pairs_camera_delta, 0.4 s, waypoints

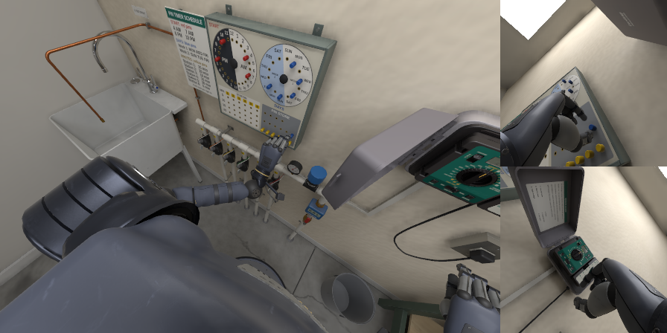R 447 233 363, 65 -38 66, -5 -89 -46, 11, tips 15 28 125, 16 64 125, 6 44 75, -10 40 66, -21 39 60. L 138 -95 631, 60 -66 46, 0 57 82, 10, tips 15 -29 124, 15 -65 126, 7 -43 74, -10 -40 66, -22 -40 60. Base. Head 36 55. Camera 1516, 0 -57 -82

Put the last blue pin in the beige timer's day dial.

R: position x=+0 y=+0 z=+0 grip=-1 thumb thumb_x=+1 thumb_y=+0 thumb_z=+0 index index_x=+0 index_y=+0 index_z=+0 middle middle_x=+0 middle_y=+0 middle_z=+0 ring ring_x=+0 ring_y=+0 ring_z=+1 little little_x=+0 little_y=+1 little_z=+0 | L: position x=+10 y=-12 z=+8 rotation rx=-0.1 ry=-0.1 rz=+0.1 thumb thumb_x=+0 thumb_y=+0 thumb_z=+0 index index_x=-1 index_y=+1 index_z=+0 middle middle_x=+0 middle_y=+0 middle_z=+0 ring ring_x=+0 ring_y=+0 ring_z=+0 little little_x=+1 little_y=+0 little_z=-1 | base forward=+0 left=+0 turn_left=+0.0
